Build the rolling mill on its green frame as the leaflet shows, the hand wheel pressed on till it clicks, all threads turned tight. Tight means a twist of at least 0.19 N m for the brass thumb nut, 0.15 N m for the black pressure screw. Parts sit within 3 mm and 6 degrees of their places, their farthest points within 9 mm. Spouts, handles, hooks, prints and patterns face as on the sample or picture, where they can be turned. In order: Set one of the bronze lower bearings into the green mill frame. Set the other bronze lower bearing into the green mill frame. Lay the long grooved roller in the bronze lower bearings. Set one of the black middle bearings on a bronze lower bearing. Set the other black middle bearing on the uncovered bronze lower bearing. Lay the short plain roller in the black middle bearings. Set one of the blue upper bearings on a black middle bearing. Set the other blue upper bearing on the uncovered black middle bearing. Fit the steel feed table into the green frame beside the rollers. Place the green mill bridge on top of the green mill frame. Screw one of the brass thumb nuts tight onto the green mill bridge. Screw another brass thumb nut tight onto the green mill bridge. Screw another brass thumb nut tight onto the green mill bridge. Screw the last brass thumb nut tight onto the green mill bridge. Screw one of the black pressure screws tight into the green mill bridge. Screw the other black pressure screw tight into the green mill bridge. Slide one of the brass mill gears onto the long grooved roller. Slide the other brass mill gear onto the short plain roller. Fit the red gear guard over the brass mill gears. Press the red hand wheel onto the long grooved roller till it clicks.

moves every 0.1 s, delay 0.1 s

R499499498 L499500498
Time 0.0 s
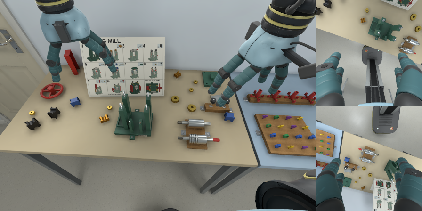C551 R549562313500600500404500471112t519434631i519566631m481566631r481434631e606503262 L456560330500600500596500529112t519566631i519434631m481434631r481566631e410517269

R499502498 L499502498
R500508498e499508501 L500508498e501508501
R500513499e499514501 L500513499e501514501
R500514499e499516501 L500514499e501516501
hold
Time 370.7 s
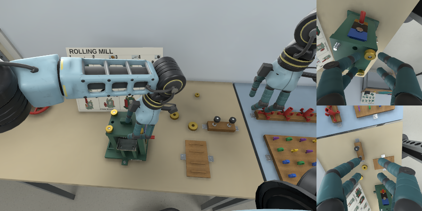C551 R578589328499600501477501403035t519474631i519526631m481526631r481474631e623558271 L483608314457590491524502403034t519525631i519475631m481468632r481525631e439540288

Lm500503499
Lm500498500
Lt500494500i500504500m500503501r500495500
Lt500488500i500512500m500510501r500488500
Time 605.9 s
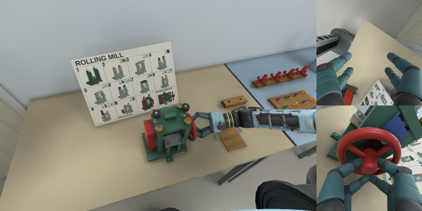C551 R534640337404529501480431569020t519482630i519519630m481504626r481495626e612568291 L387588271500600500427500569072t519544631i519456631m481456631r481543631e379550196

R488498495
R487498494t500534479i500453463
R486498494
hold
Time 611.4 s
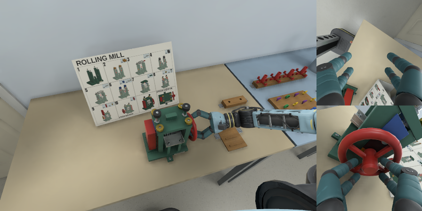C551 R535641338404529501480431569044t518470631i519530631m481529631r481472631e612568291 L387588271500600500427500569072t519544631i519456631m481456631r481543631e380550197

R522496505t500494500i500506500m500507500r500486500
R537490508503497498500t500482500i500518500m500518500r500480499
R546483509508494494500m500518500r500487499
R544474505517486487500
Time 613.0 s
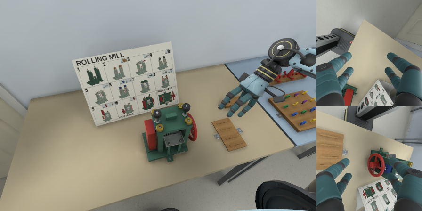C551 R566608334454582467429443458079t518452631i519548631m481548631r481452631e620552282 L387588271500600500427500569072t518544631i519456631m481456631r481543631e380550197

hold
hold
hold
hold
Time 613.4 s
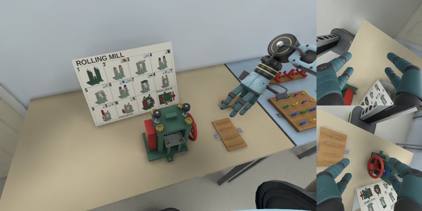C551 R567607334457583465431444454079t518452631i519548631m481548631r481452631e620552283 L387588271500600500427500569072t519544631i519456631m481456631r481543631e380550196

hold
R500500499
hold
hold
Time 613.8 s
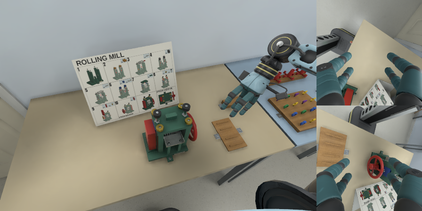C551 R567607334457583465431444454079t518452631i519548631m481548631r481452631e620552283 L387588271500600500427500569072t519544631i519456631m481456631r481543631e380550197

hold
hold
hold
hold
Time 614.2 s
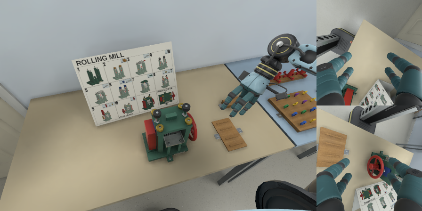C551 R567607334457583465431444454079t518452631i519548631m481548631r481452631e620552283 L387588271500600500427500569072t519544631i519456631m481456631r481543631e380550196

done
